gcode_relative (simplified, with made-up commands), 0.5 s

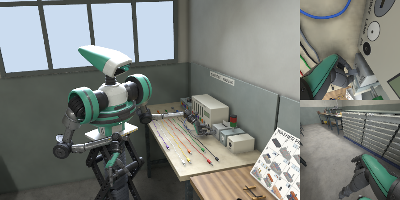R 277 -197 91, 60 0 -80, -1 -100 -1, 72, tips 15 -12 123, 15 106 124, 6 43 74, -10 40 66, -22 39 60. L 297 648 53, 99 11 0, 0 4 100, 3, tips 13 -35 124, 15 -61 125, 6 -45 63, -10 -43 56, -22 -42 51. Base. Camera 1170 -859 850, -67 68 -30, 72 69 -5

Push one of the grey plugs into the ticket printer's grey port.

T1 G91 G1 X0.0 Y0.0 Z0.0 A0.0 B0.0 C0.0 S71.5
T2 G91 G1 X0.0 Y0.0 Z0.0 A0.0 B0.0 C0.0 S0.0
T2 M100 (thumb) 0.4 -3.9 -3.1
T2 M100 (index) 1.0 2.8 -2.9
